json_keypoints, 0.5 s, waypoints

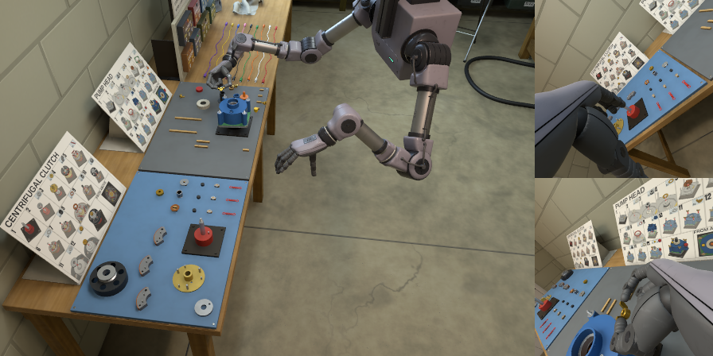R 676 -240 143, -1 90 -43, 99 -5 -11, 14, tips 16 26 109, 22 64 110, 5 45 65, -12 42 58, -27 39 53. L 523 386 225, 26 20 -94, -95 24 -21, 96, tips 15 12 123, 26 -105 124, 5 -106 125, -16 -106 122, -40 -102 103. Base. Camera 841 1381 1213, -16 -69 -70, -98 22 0
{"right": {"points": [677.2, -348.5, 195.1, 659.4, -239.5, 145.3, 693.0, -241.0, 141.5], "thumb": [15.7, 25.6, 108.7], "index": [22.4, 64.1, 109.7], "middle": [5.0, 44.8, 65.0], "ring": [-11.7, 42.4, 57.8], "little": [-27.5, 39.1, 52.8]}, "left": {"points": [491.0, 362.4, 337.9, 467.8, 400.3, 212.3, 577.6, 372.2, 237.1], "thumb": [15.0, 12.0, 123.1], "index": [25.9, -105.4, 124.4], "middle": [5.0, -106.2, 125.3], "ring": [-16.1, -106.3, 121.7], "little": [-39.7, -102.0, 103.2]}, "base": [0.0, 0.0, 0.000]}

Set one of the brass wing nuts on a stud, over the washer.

{"right": {"points": [645.1, -347.8, 140.9, 655.6, -227.8, 140.7, 675.1, -231.2, 137.6], "thumb": [15.7, 28.5, 107.7], "index": [22.5, 60.4, 108.4], "ring": [-11.7, 42.4, 57.0], "little": [-27.5, 39.1, 52.7]}, "left": {"points": [490.8, 362.4, 337.9, 467.6, 400.5, 212.3, 577.4, 372.4, 237.0]}}
